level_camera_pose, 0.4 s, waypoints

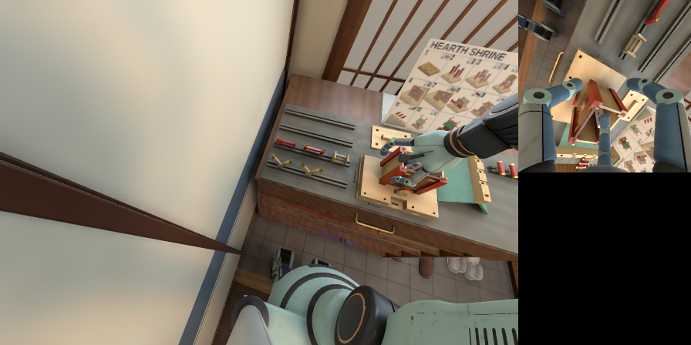R 387 463 239, -6 98 21, 28 -18 94, 73, tips 0 -45 147, 39 22 147, -38 23 147. Base. Camera 641, 0 91 42, 100 0 0
R597616310494598521528482594073t500500500i500500500m500500500 B500500500

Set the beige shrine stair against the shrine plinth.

R573640330500600501530499595074
